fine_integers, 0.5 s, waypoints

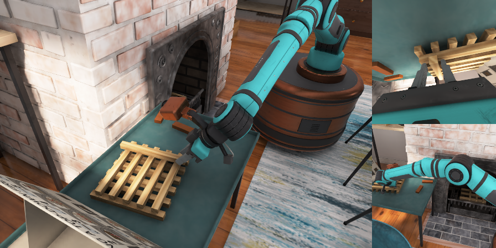R 127 -1115 513, -53 -31 -79, 51 -86 -1, 34. Base. Camera 573 -1521 1100, -58 54 -60, 66 75 3
12653,-111539,51350,27229,7493,-9365,3387,0,0,0

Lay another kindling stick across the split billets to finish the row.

12677,-111511,50766,27117,7411,-9368,987,-2,-24,2
